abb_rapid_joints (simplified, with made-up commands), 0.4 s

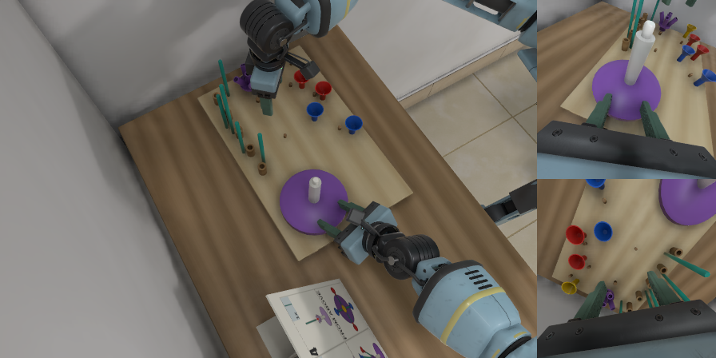R joints 134 51 -103 70 -81 92 52, 594 -424 130, 0 0 -100, 55 83 0, 71. L joints 127 6 -117 87 67 -16 39, 560 -156 49, 33 -71 -62, -91 -41 0, 50. Torso joints 379. Base. Camera 738 106 973, -8 -38 -92, -94 33 -6
T_ROB_R: MoveAbsJ [133.9,51.0,-103.2,70.1,-80.8,91.7,51.6], v10, fine, tool0;
T_ROB_R: g_MoveTo 71.2;
T_ROB_L: MoveAbsJ [127.0,5.7,-116.7,86.7,67.5,-16.4,38.8], v10, fine, tool0;
T_ROB_L: g_MoveTo 49.8;
Set_torso [378.9];
Set_base [0.0,0.0,0.0];

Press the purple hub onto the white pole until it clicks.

T_ROB_R: MoveAbsJ [132.0,50.7,-102.3,64.3,-82.0,91.5,28.3], v80, fine, tool0;
T_ROB_L: MoveAbsJ [126.6,4.3,-118.2,85.3,69.4,-16.3,37.5], v30, fine, tool0;
Set_base [0.1,-0.1,0.0];
